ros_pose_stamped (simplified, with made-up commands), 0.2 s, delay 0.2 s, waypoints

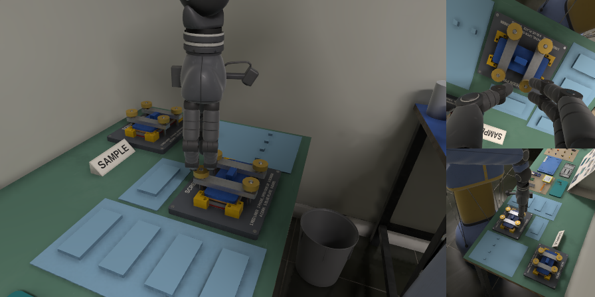R 517 145 891, 0 0 -100, -87 50 0, 29, tips 0 -26 176, 15 25 178, -15 26 178. Camera 114 341 1157, 75 -44 -50, -49 -87 4
pose: {position: {x: 0.5170, y: 0.1449, z: 0.8910}, orientation: {x: 0.499, y: -0.866, z: 0.000, w: 0.001}}
gripper: {position: 0.0290}
thumb: {thumb_x: 0.0000, thumb_y: -0.0262, thumb_z: 0.1761}
index: {index_x: 0.0152, index_y: 0.0247, index_z: 0.1778}
middle: {middle_x: -0.0152, middle_y: 0.0258, middle_z: 0.1782}

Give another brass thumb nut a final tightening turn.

pose: {position: {x: 0.5104, y: 0.1523, z: 0.8697}, orientation: {x: 0.555, y: -0.832, z: -0.001, w: 0.001}}
gripper: {position: 0.0300}
thumb: {thumb_x: 0.0000, thumb_y: -0.0261, thumb_z: 0.1767}
index: {index_x: 0.0152, index_y: 0.0251, index_z: 0.1779}
middle: {middle_x: -0.0152, middle_y: 0.0251, middle_z: 0.1781}
